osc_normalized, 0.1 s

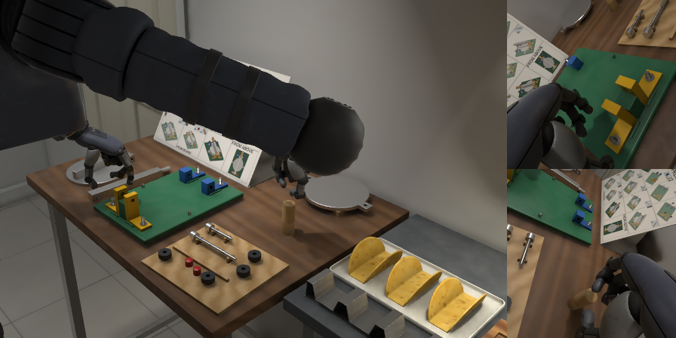R 509 -140 131, 0 0 -100, 19 98 0, 14, tips 18 26 107, 18 67 108, 6 44 74, -10 40 66, -22 39 59. L 271 209 86, 0 1 -100, -92 39 0, 46, tips 18 -11 123, 17 -89 125, 5 -54 107, -10 -41 65, -22 -39 60. Base. Camera -164 -884 699, 55 70 -46, 79 -61 0

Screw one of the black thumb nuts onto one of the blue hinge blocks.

[0.000, 0.000, 0.000, 0.000, 0.000, 0.000, 0.70, 0.000, 0.000, 0.000, 0.000, 0.000, 0.000, 0.000, 0.000, 0.000, 0.000, 0.000, 0.000, 0.000, 0.000, 0.000, 0.000, 0.000, 0.000, 0.000, 0.000, 0.000, -1.00, -0.008, 0.009, -0.003, 0.000, 0.000, 0.000, 0.004, -0.032, -0.001, 0.000, 0.000, 0.000, 0.000, 0.000, 0.000, 0.000, 0.000, 0.000]
